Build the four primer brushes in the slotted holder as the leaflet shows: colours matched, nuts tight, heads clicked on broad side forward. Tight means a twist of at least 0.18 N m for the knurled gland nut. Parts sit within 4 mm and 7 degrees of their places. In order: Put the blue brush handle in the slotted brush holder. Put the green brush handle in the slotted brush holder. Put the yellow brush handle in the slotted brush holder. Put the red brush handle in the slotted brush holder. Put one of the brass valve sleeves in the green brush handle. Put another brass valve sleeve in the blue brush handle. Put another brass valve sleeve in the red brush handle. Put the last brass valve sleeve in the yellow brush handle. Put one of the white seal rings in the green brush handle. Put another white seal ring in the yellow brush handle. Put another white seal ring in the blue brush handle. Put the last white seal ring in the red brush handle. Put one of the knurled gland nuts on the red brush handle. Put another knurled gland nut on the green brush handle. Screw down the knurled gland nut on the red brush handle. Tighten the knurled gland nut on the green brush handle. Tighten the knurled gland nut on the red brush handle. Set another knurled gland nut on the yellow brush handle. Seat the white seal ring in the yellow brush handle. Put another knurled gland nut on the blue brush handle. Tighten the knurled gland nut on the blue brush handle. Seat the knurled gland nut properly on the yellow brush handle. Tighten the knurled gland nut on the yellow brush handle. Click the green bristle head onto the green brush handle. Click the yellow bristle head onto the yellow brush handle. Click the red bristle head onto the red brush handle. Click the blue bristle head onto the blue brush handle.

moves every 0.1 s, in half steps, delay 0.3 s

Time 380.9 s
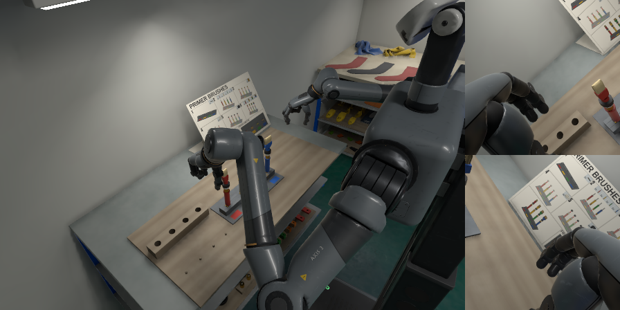C539 R558674521500600500404500527055t516510624i527582624m506582624r487540567e668637496 L472647406500600500567500425055t517489623i527417625m506418624r487460567e515648318

hold
hold
hold
hold
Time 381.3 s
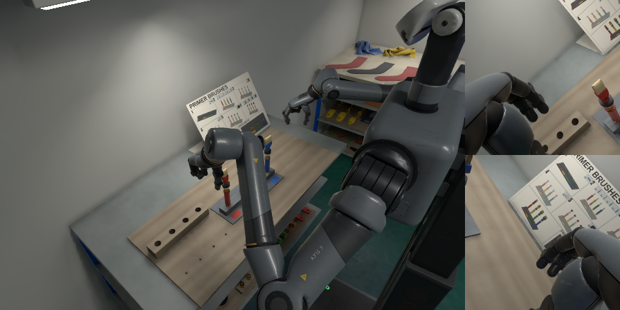C539 R558674521500600500404500527055t516510624i527582624m506582624r487540567e668637496 L472647407500600500567500425055t517489623i527417625m506418624r487460567e515648319

done
